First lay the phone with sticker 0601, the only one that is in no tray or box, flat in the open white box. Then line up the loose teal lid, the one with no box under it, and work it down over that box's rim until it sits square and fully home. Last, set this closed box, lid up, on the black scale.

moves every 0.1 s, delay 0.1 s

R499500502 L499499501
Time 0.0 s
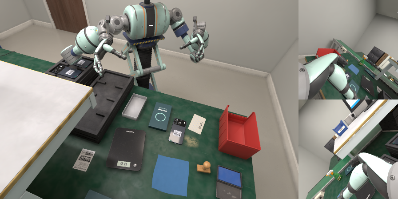C547 R467600393569527433428520434096t515488623i521606624m504606625r487607622e390634461 L563619455429545445439500579096t515512623i521394624m504394625r487393622e603669535

R498497502 L499497501
R498493501e507498494 L499492502e499495500
R498487501e507491495 L500486502e499488501
R498480502e507486495 L500480502e499482500
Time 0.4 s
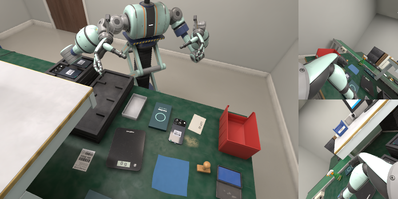C547 R467597393569527433428520434096t515488623i521606624m504606625r487607622e391631461 L563615455429544445439500579096t515512623i521394624m504394625r487393622e603666535

R499476502e509484492 L499475501e499478497
R499475502e510483492 L499473501e499477496
R498478501e508483494 L499477501e499480499
R498480501e507484495 L499480501e499482501
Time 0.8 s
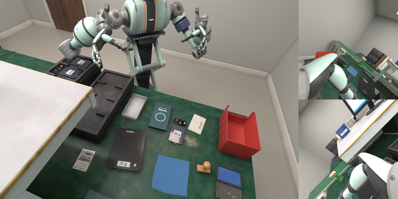C547 R467586393569527433428520434096t515488623i521606624m504606625r487607622e391622460 L563605455429545445439500579096t515512623i521394624m504394625r487393622e604656534

R498480502e507485495 L499480502e499482501
R499479502e508485494 L499479502e499481500
R499480502e508485494 L500479502e498481500
R498480501e507485495 L500479501e498481500
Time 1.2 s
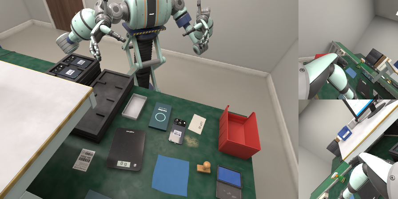C547 R467577393569527433428520434096t515488623i521606624m504606625r487607622e391613460 L563596455429545445439500579096t515512623i521394624m504394625r487393622e604647534

R498479501e507484495 L499478501e498480500
R498479502e507483495 L498478501e498480500
R498478502e507483495 L499478502e498480501
R498478502e508483495 L499478502e499480501
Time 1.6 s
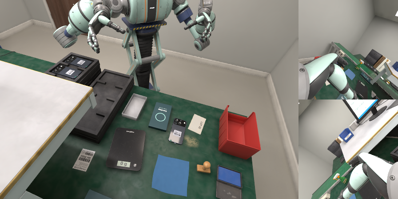C547 R467568393569527433428520434096t515488623i521606624m504606625r487607622e391603460 L563587455429545445439500579096t515512623i521394624m504394625r487393622e603638534

R499481502e507484495 L499480502e498482502
R499487502e505487497 L499486501e497486504
R498493502 L500493501
hold
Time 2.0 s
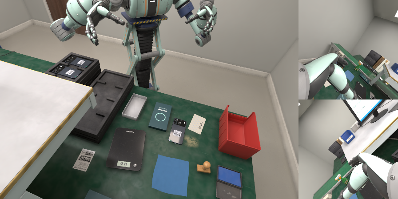C547 R467562393569527433428520434096t515488623i521606624m504606625r487607622e390596461 L563581455429545445439500579096t515512623i521394624m504394625r487393622e603631536

L499499502
hold
hold
hold
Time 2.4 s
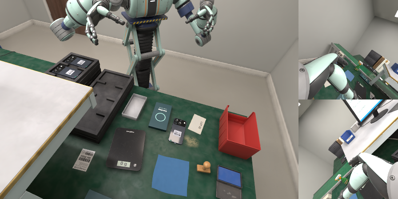C547 R467562393569527433428520434096t515488623i521606624m504606625r487607622e390596461 L563581455429545445439500579096t515512623i521394624m504394625r487393622e603632536

Rm500497500
Ri498500500m500480498r500487501
Ri496500500m501453483r500460494
Ri495500500m502446459r502440468
Rm502463455r503452451
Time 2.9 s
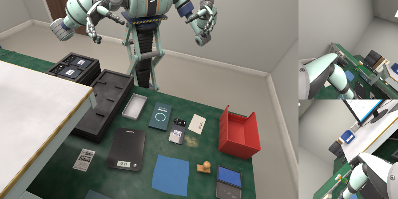C547 R467562393569527433428520434084t515488623i518605624m505567615r487575619e390596461 L563581455429545445439500579096t515512623i521394624m504394625r487393622e603632536

Ri498500500m501487470r503479455
hold
Rm500500496r500500492
R498500501t500501500i500499500r500500498
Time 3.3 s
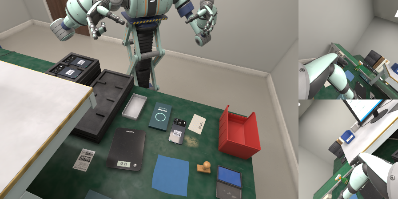C547 R467562393569527433428520434072t515488623i515605624m506544575r490540567e390596461 L563581455429545445439500579096t515512623i521394624m504394625r487393622e603632535

R501504500499498502500t500504501i500496501
R506509499498496505500t500505501i500496501
R510515498498493509500t500504501i500496501
R515521497497490513500
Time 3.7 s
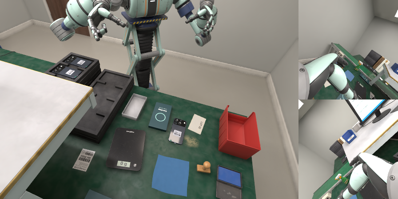C547 R470565392571529436430515430066t515492624i515601625m506544574r490540566e389597462 L563581455429545445439500579096t515512623i521394624m504394625r487393622e603632535

R517523496496489514500
R517524496496489514500
R517523496496489514500t500501500
R516522496497490514500
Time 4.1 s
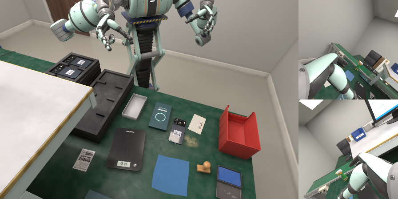C547 R478576390573541445441496419063t515493624i515599625m506544574r490540566e389599463 L563581455429545445439500579096t515512623i521394624m504394625r487393622e603632535

R517522496497489514500
R517522496496489514500e513508491
R517522496496489514500
R517522496496489514500
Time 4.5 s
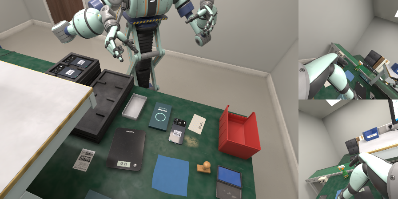C547 R486587388570554454458480412062t515494624i515599625m506544574r490540566e391600462 L563581455429545445439500579096t515512623i521394624m504394625r487393622e603632535

R518523496496489514500
R518523496496489514500
R518522496496489514500
R518523496497489514500
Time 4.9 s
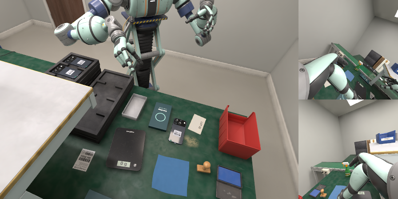C547 R495597386564566461479467408062t515494624i515599625m506544574r490540566e395603459 L563581455429545445439500579096t515512623i521394624m504394625r487393622e603632535

R519523496497489514500
R519524496496489514500
R519524496496489514500
R520524497496489515500
